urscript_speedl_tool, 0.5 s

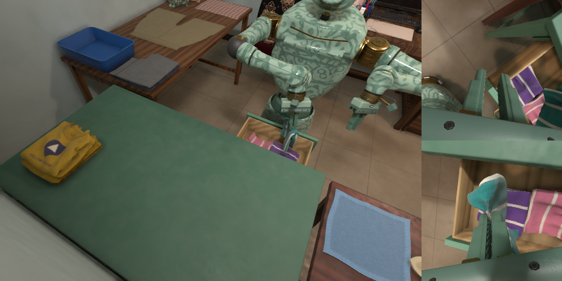R 371 691 665, 10 93 -35, -98 15 12, 4. L 610 670 651, -17 94 -30, -94 -24 -24, 18. Base. Camera 1541, 3 77 64, 100 -3 0

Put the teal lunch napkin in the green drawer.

speedl(in_tool([0.015, 0.052, -0.068, 0.01, -0.04, -0.53]), a=5) # right
rq_move(242) # right
speedl(in_tool([0.000, 0.000, 0.000, 0.00, 0.00, 0.00]), a=5) # left
rq_move(214) # left
set_base([0.000, 0.000, 0.000])
